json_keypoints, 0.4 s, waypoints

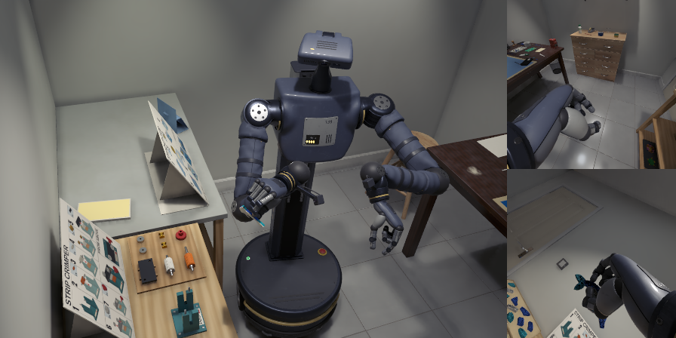R 601 -325 420, 48 -73 -49, 49 -24 84, 4, tips 18 32 107, 18 58 108, 7 44 67, -10 41 60, -21 40 55. L 600 64 256, 43 -38 -82, -67 -74 0, 9, tips 15 -29 124, 15 -65 125, 7 -43 74, -10 -40 66, -21 -39 60. Base. Camera 1451 -492 1257, -77 15 -62, 15 99 5
{"right": {"points": [543.5, -237.1, 478.1, 594.9, -322.0, 409.6, 606.8, -327.9, 430.1], "thumb": [18.4, 31.5, 107.2], "index": [18.3, 57.7, 108.1], "middle": [6.6, 44.2, 67.2], "ring": [-9.9, 41.1, 60.1], "little": [-21.1, 40.0, 54.7]}, "left": {"points": [547.9, 110.6, 354.3, 589.8, 53.5, 256.4, 609.5, 75.4, 256.5], "thumb": [15.4, -29.4, 124.2], "index": [15.2, -64.6, 125.5], "middle": [6.6, -43.1, 74.3], "ring": [-9.6, -40.2, 65.8], "little": [-21.2, -38.9, 59.6]}, "base": [0.0, 0.0, 0.000]}

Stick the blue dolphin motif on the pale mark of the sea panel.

{"right": {"points": [541.0, -237.9, 478.7, 593.4, -323.2, 411.7, 603.6, -328.2, 429.4], "thumb": [18.0, 33.3, 105.8], "index": [19.7, 52.8, 105.6], "middle": [6.5, 44.3, 67.4], "ring": [-10.0, 41.1, 60.0], "little": [-20.7, 40.0, 54.8]}, "left": {"points": [546.5, 110.6, 355.1, 588.5, 53.5, 257.2, 608.4, 75.5, 257.4], "thumb": [15.4, -29.5, 124.2], "index": [15.7, -64.5, 125.4], "middle": [6.5, -43.3, 73.7], "ring": [-9.7, -40.2, 65.9], "little": [-20.9, -38.9, 59.6]}, "base": [-107.3, 5.7, -0.108]}
